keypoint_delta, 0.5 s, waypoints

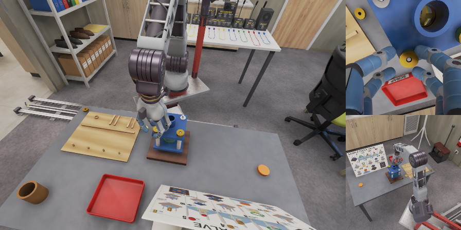R -53 451 347, 0 100 0, 84 0 -54, 26, tips 19 -18 146, 18 24 147, -18 21 147, -18 -21 146. Base. Camera 1422, 3 73 68, 100 -4 0

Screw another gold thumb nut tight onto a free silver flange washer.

R504500485501501492499500508t500496500i500496500m500498500r500501500 B500500500
